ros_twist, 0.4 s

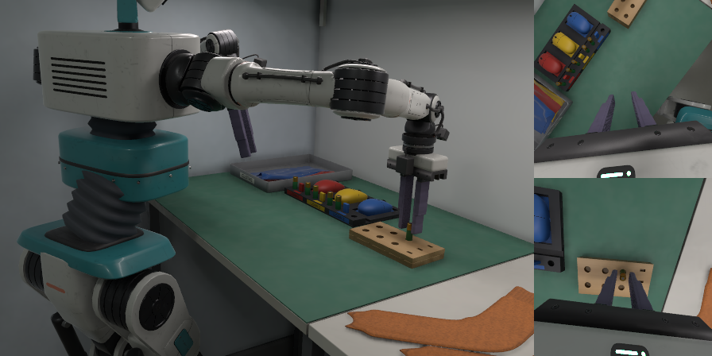R 347 -562 57, 0 -1 -100, -42 -91 1, 27. L 286 -164 177, 8 -25 -97, -94 -34 1, 39. Base. Camera -759 -920 474, 80 53 -27, 56 -83 2

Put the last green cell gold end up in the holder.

right_twist: {linear: {x: -0.001, y: 0.000, z: -0.001}, angular: {x: 0.00, y: 0.00, z: 0.00}}
right_gripper: {position: 0.023}
left_twist: {linear: {x: 0.000, y: 0.000, z: 0.000}, angular: {x: 0.00, y: 0.00, z: 0.00}}
left_gripper: {position: 0.039}
cmd_vel: {linear: {x: 0.000, y: 0.000}, angular: {z: 0.000}}
